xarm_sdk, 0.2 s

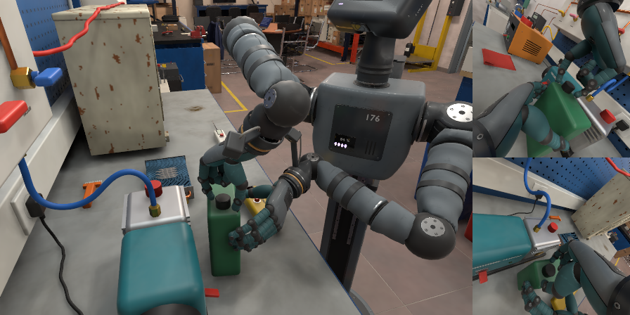R 450 -169 177, 0 0 -100, -8 -100 0, 25, tips 15 19 124, 15 75 125, 6 42 70, -10 40 60, -22 40 55. L 416 -172 112, 53 -79 -30, -83 -56 -1, 96, tips 17 13 122, 22 -112 120, 5 -109 125, -11 -108 121, -28 -103 103. Camera 818 71 506, -76 -44 -48, -49 87 -1
right.set_servo_cartesian([450.4, -169.0, 176.6, -180.0, -0.1, -4.8])
right.set_gripper_position(220)
right.move_thumb(15.0, 19.0, 124.0)
right.move_index(15.1, 75.4, 124.9)
right.move_middle(6.3, 42.4, 69.7)
right.move_ring(-9.9, 40.5, 60.5)
right.move_little(-21.5, 39.9, 54.8)
left.set_servo_cartesian([415.9, -172.4, 112.4, -178.4, -72.7, -57.7])
left.set_gripper_position(850)
left.move_thumb(16.6, 13.0, 122.2)
left.move_index(22.2, -111.9, 119.8)
left.move_middle(5.4, -108.7, 125.1)
left.move_ring(-11.0, -108.4, 121.1)
left.move_little(-27.8, -103.0, 103.0)

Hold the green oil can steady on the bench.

right.set_servo_cartesian([450.5, -168.8, 176.8, -179.9, -0.1, 21.2])
right.move_thumb(14.6, 19.4, 124.0)
right.move_index(15.1, 74.2, 125.1)
right.move_middle(6.3, 43.6, 73.7)
right.move_ring(-9.9, 40.8, 63.8)
right.move_little(-20.4, 38.3, 57.8)
left.set_servo_cartesian([416.3, -172.5, 106.9, -179.7, -72.1, -56.5])
left.set_gripper_position(825)
left.move_thumb(9.2, -3.0, 124.5)
left.move_index(20.9, -101.0, 123.6)
left.move_middle(4.4, -94.9, 126.7)
left.move_ring(-11.1, -98.1, 123.8)
left.move_little(-27.7, -103.1, 103.0)
